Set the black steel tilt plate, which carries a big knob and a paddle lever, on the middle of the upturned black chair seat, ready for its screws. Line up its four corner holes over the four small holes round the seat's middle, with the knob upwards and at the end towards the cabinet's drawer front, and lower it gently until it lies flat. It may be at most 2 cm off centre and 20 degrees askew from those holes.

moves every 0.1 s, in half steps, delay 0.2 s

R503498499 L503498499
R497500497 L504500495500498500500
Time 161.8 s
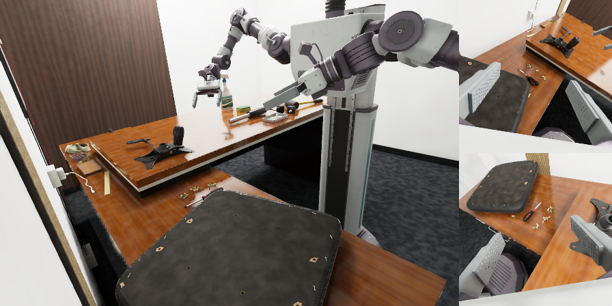C522 R467555531486553416401501516104e519467602 L525534421418543537540497592104e632522362

R490504492502502501500 L507504488500496500500
R477512483503504499500 L511510472501488498500
R460518470505508498500 L517514455501482498500
R439528458508512497500 L522520436500474496500
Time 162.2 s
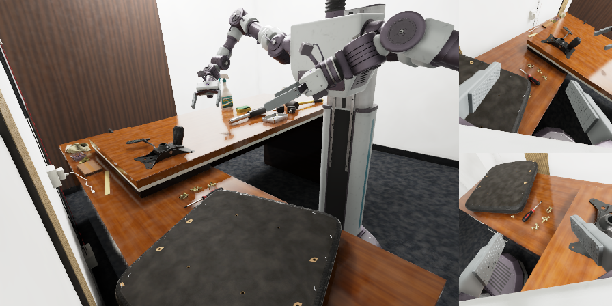C522 R464557530486553417402501518104e517469602 L526535418417544535537497593104e634522362

R423536449510516495500 L526528420500468496500
R411544447514518492500 L530530411500464494500
R404548448516522491500 L533532408500464494500
R401548456518526492500 L533530408500464494500
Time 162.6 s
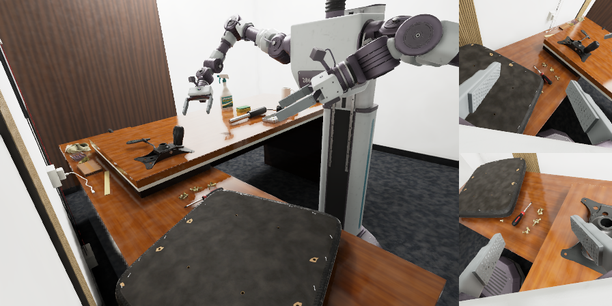C522 R451563521481559421404503526104e508477600 L530540405413547518518496598104e645521364

R400548466521530491500 L533532408500464494500
R405546479523532490500 L533532408500464496500
R414544491523534490500 L534532406500462496500
R427540506523534490500 L535532408500462494500
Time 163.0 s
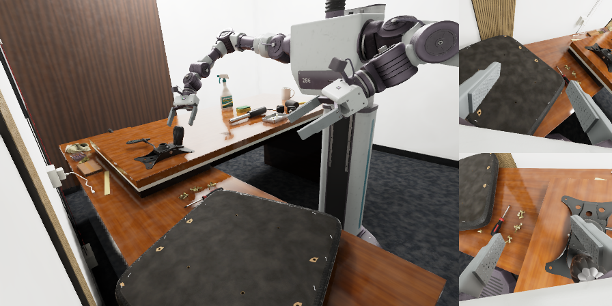C522 R431573514472569434410506543104e497493596 L535546387413550498495495600104e655518367

R434536516523534490500 L538532407502462494500
R443532525524534488500 L537532409500464494500
R452530531524532488500 L538532407500464494500
R462524533521528489500 L537530409500464494500
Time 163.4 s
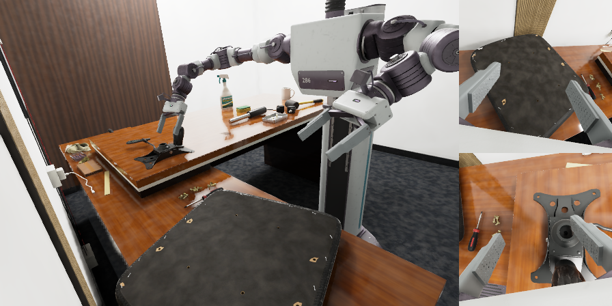C522 R418580516465580451422505563104e490513589 L542552369418553478471495595104e661516369

R471520532518524492500 L539530408500462494500
R482512525515518495500 L541532411500462494500
R488508519510512495500 L540532412500464496500
R494502510505508498500 L540532412500464496500
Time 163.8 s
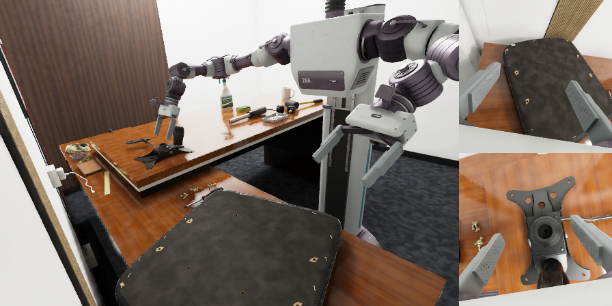C522 R412585521464587466433501575104e485520582 L548558352428557459449497586104e662516370

R498500506503504499500 L540530412500464494500
R501498503 L538528418500466494500
L533524429500470496500e479508494
L526518448500476496500
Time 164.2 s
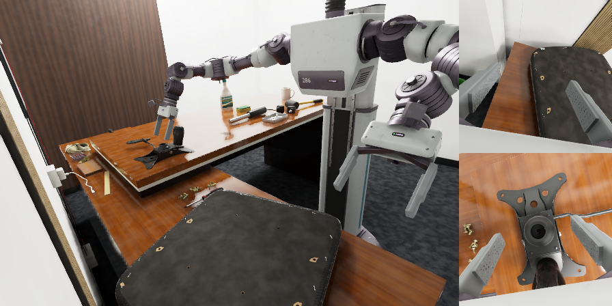C522 R411585523464588470436500577104e484521580 L555564335442559444430498572104e661518370

L518510464499484497500
L512506481501490498500
L507502492500496500500
hold
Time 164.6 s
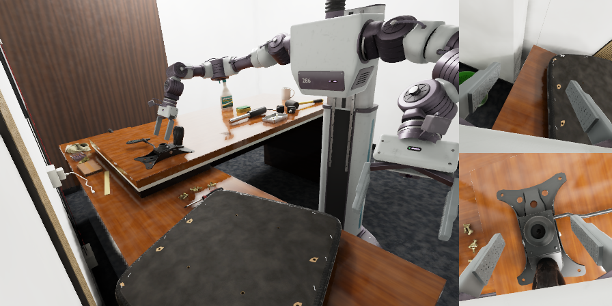C522 R411585523464588470436500577104e484521580 L559567327450560438422500563104e659519369

hold
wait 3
R504498501
hold
hold
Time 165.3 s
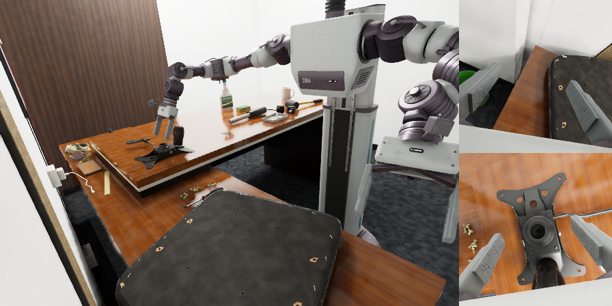C522 R411585523464588470436500577104e484521580 L559567327450560438422500562104e659519369

hold
R504502501503500499500
R504506501503500497500
R504518501507500492500
R504528501511500487500
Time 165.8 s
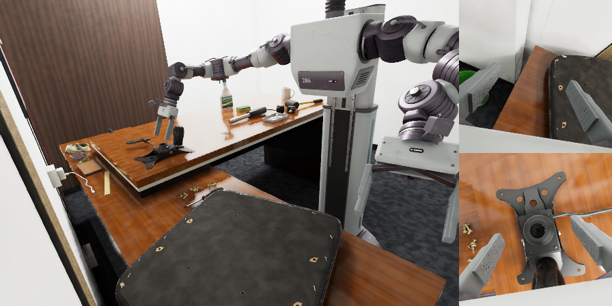C522 R411586523465589471436500577104e484521579 L559567327450560438422500562104e659519369

R506540500515500482500e468512443
R506544500516500480494e465506435
R503548499513500483500e471504442
R497550497508500490500e479508454
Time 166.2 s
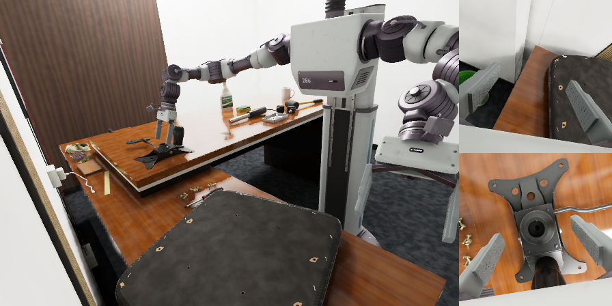C522 R411593523474594479436500577103e479524571 L559567327450560438422500562104e659519369

R493550495e487512467
R493544495
R494534493
R497524497
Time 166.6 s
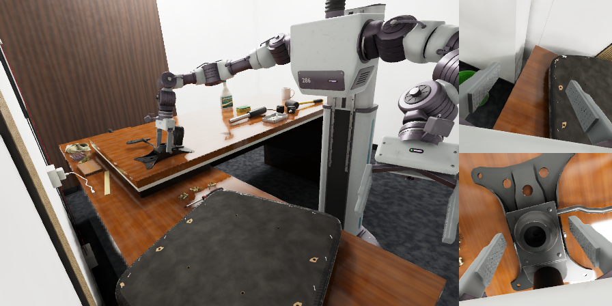C522 R410602522479596482436500577098e476525564 L559567327450560438422500562104e659519369

R499512497
hold
hold
R502498501502500501460
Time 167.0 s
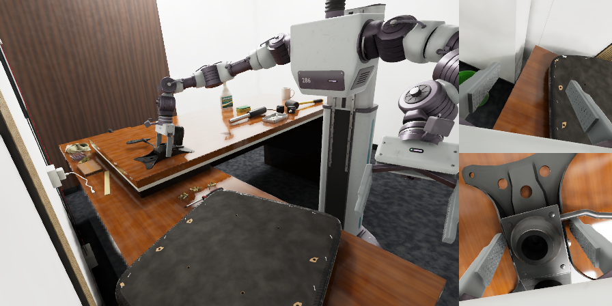C522 R409606521479596482436500577098e476527563 L559567327450560438422500562104e659519369

R502498501502500501460
R502498501500500500460
R502498501500500500460
R502496501500500500460
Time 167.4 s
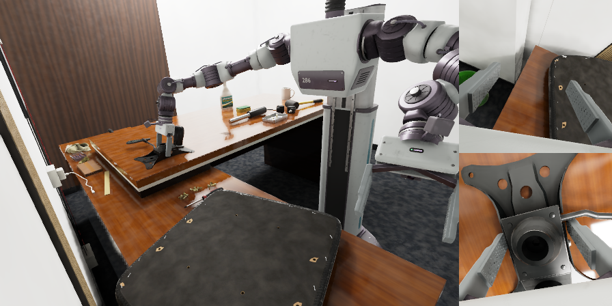C522 R409606521478596483436499577082e476527562 L559567327450560438422500562104e659519369

R502496501500500500490
R502496501500500500490
R502496501500500500490
hold
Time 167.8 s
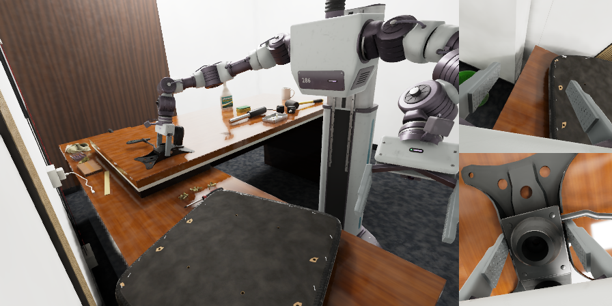C522 R409606521479596483436500577081e476527562 L559567327450560438422500562104e659519369

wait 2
R503490499
R505480498
R507464492
R509446486
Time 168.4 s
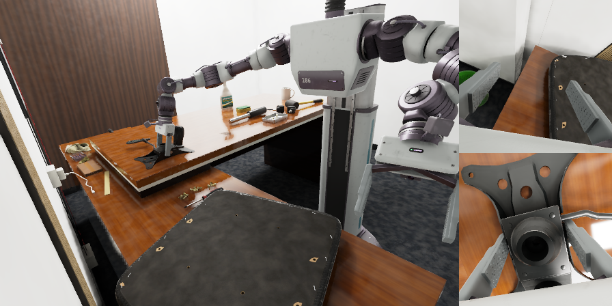C522 R409606521479596483436500577081e476527563 L559567327450560438422500562104e659519369

R514436480
R519430477e494474500
R516444480e494472500
R511460487e493480495
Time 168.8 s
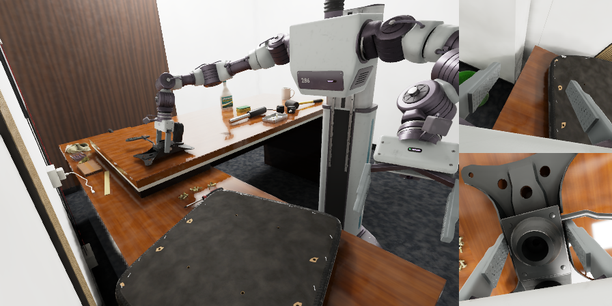C522 R411599518479596482436500577081e476524563 L559567327450560438422500562104e659519369

Re496490494
R505486498
hold
hold
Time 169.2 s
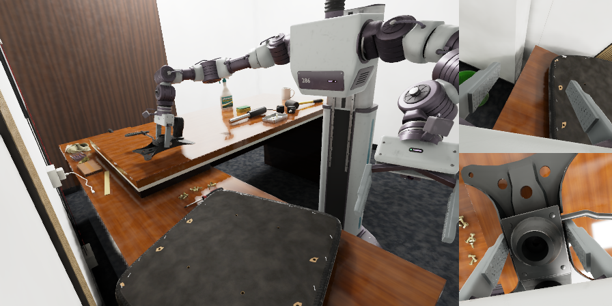C522 R412594516479596482436500577081e475521564 L559567327450560438422500562104e659519369

hold
hold
R506488500
R507486498
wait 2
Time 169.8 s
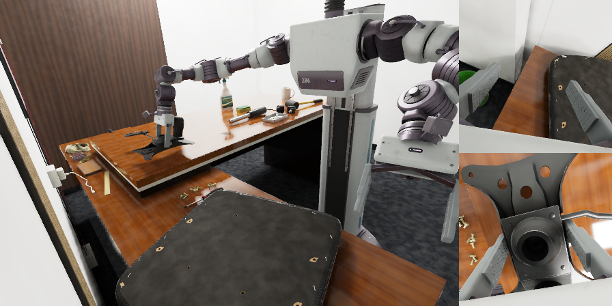C522 R413594516479596482436501577081e475521564 L559567327450560438422500562104e659519369

hold
hold
R509488493
R516488480e495494492
R530486456504498501500e494488487
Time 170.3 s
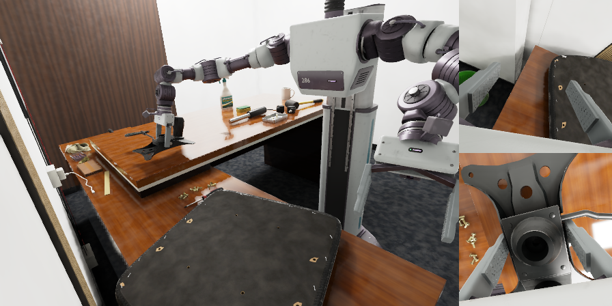C522 R413593516479596482436501577081e475521564 L559567327450560438422500562104e659519369

R539482436503494503500e487482478
R553480411502492501500e486482469
R562482399502492501500e480478456
R568486389500492500500e476472444
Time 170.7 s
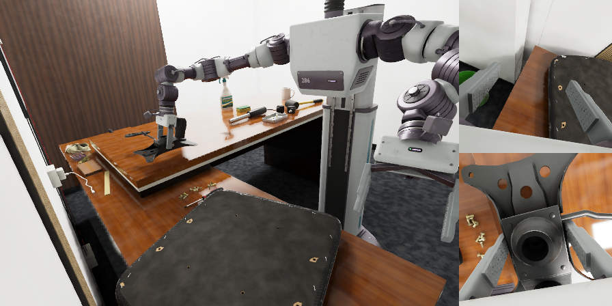C522 R419592505479596483434499575081e474519561 L559567327450560438422500562104e659519369

R568488389502490501500e477476436
R568492389500490500500e480496424
R569494387502490501500e483506416
R568496389500490500500e486508413
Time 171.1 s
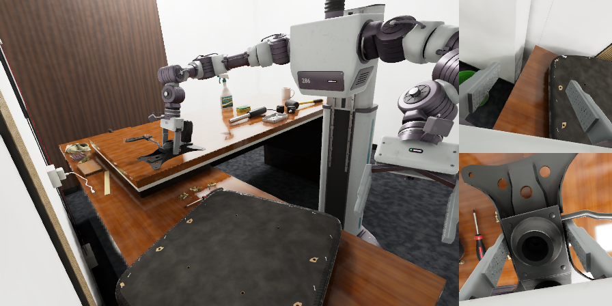C522 R431592483480596482431499572081e470516550 L559567327450560438422500562104e659519369

R568496389502490501500e490510404
R565496390500492500500e494510397
R568498389500492500500e499510395
R567498391500492500500e505506393
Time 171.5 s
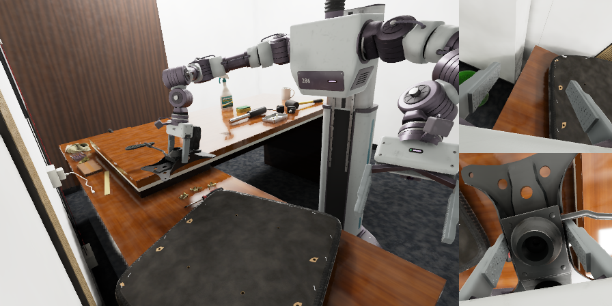C522 R443593462481596481427499568081e468518533 L559567327450560438422500562104e659519369

R567496391501490503500e511506393 L503498503
R565496390501490503500e518504387
R565496390502492501500e525502385
R565496390500492500500e531498385
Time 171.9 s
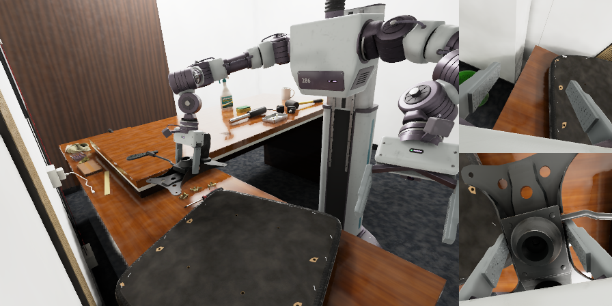C522 R455595440482596479423499564081e469520514 L559567327450560438422500562104e659519369

R567496391500492500500e539498386
R567496391499492502500e547498387
R567498393499492502500e554494386
R564496394499492502500e562490389
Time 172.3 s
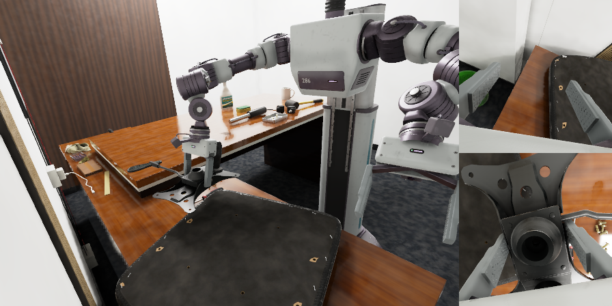C522 R467596419484596479420500560081e476520492 L559567327450560438422500562104e659519369

R564496394499492502500e573488389
R565494392499492502500e587488385
R563496396501492503500e600484390
R556496410e602484402
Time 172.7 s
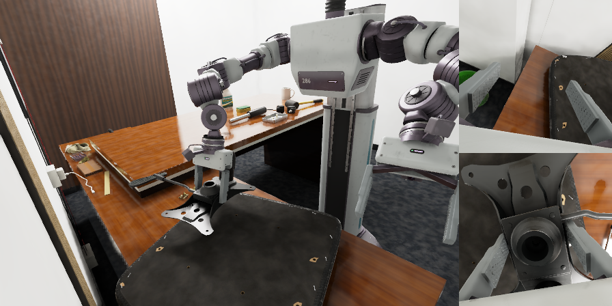C522 R479598397484596478417500556081e489519472 L559567327450560438422500562104e659519369

R545496427499496502500e599486414
R538496440499496502500e610484418
R525486435494494504500e622490427
R512490453e610492441
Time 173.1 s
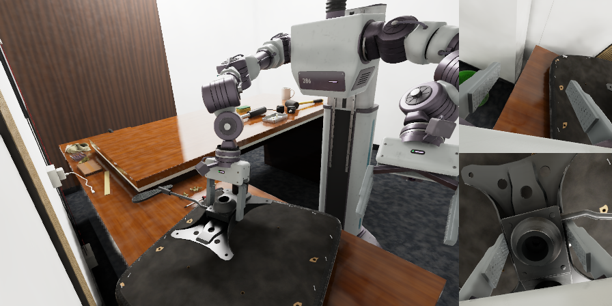C522 R488600381486596477415500553081e507517456 L559567327450560438422500562104e659519369

R515516493501500503500e572504468
R518534513506500500500e522518493
R514522509504500500500e491528512
R510512502e493522508
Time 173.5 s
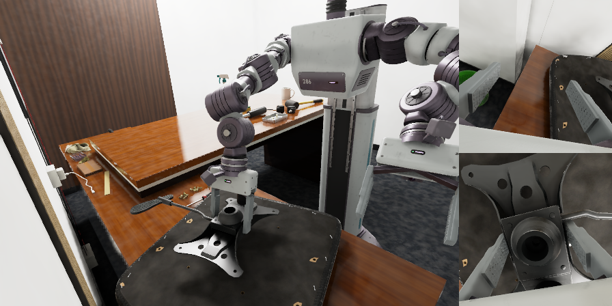C522 R491603374484596476414499551081e521518448 L559567326450560438422500562104e659519369

R508514497e504516501
R511524494e514530503
R512532496
R508528501
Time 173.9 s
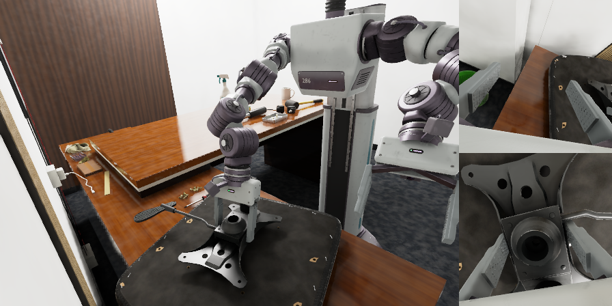C522 R492609372485596477414499551081e520523450 L559567327450560438422500562104e659519369

R502516505
hold
hold
hold
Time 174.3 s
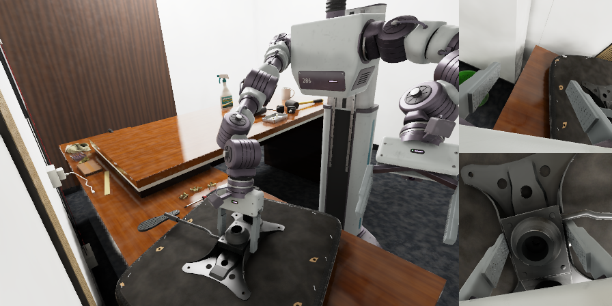C522 R493614371486596477414500551081e521528451 L559567327450560438422500562104e659519369

R500504506499502502523
hold
hold
hold
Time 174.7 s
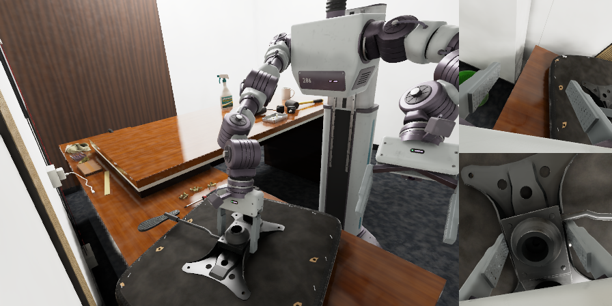C522 R493614372485596477415499552088e521529451 L559567327450560438422500562104e659519369

hold
R503496508
R503494508e496508505
R503484510e491510507
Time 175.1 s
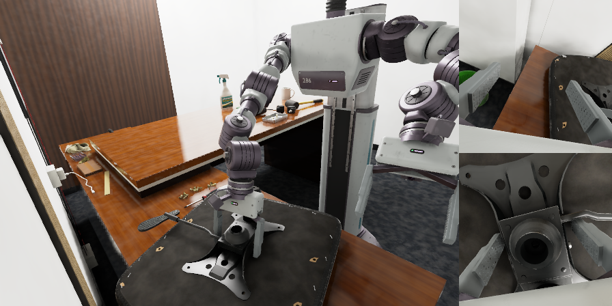C522 R493615371485596477415499552104e521529451 L559567327450560438422500562104e659519369

R506474513e482516514
R511452517e470520523
R511434521497500501500
R509414521487500506500
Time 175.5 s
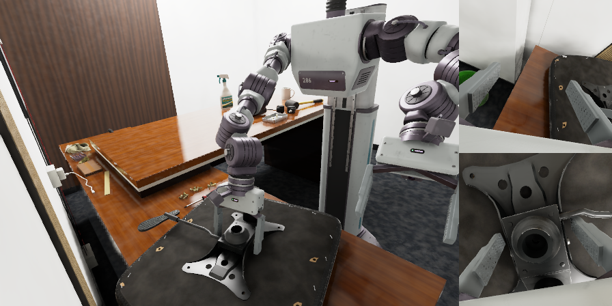C522 R494611372485596477415499552104e518532454 L559567327450560438422500562104e659519369

R508410518479500511500
R507412515470498516500
R504416519467498519500
R505422527465496519500e485568556
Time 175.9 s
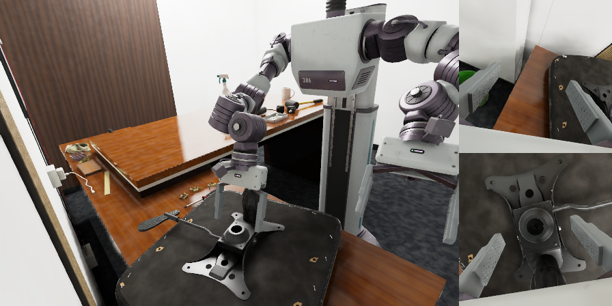C522 R495594375478591465414499552104e510542463 L559567327450560438422500562104e659519369

R505422538465494519500e489568558
R504424546465492519500e492562559
R504424551466492517500
R504434546471492515500
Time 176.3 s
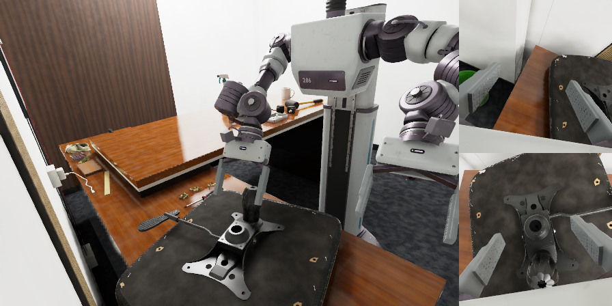C522 R496580381468577445413499549104e508555474 L559567327450560438422500562104e659519369

R503444537476494512500
R503460527484496509500
R504474517490498505500
R503486510495498502500
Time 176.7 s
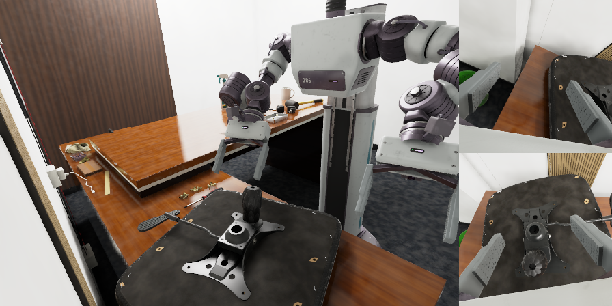C522 R496570388465564431411500545104e507561482 L559567327450560438422500562104e659519369

hold
R500496504
hold
hold
